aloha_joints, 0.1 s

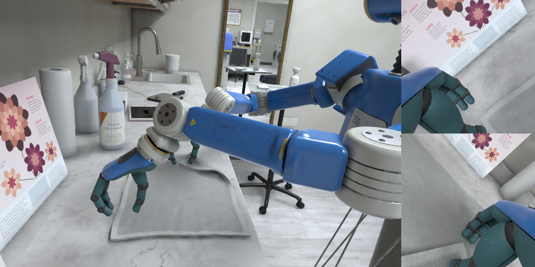R joints 50 46 -46 107 40 -77 50, 613 -113 938, 2 0 -100, 98 17 2, 38, tips 15 21 124, 21 73 125, 4 74 125. L joints 73 57 -67 81 61 -63 51, 722 236 989, 0 0 -100, -99 -10 0, 38, tips 15 -20 124, 21 -73 125, 4 -73 125. Torso joints 606. Base. Camera 595 762 1349, -4 -94 -34, -100 1 8
[1.278, 1.001, -1.171, 1.421, 1.067, -1.108, 0.896, 0.39, 0.015, -0.020, 0.124, 0.021, -0.073, 0.125, 0.004, -0.073, 0.125, 0.878, 0.811, -0.800, 1.864, 0.706, -1.351, 0.870, 0.39, 0.015, 0.021, 0.124, 0.021, 0.073, 0.125, 0.004, 0.074, 0.125, 0.606, 0.000, 0.000, 0.000]

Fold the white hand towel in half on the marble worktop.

[1.278, 1.000, -1.171, 1.420, 1.067, -1.107, 0.895, 0.39, 0.016, -0.021, 0.124, 0.021, -0.073, 0.125, 0.004, -0.073, 0.126, 0.868, 0.806, -0.806, 1.858, 0.692, -1.339, 0.873, 0.40, 0.015, 0.021, 0.124, 0.021, 0.073, 0.125, 0.004, 0.074, 0.125, 0.606, 0.000, 0.000, 0.000]
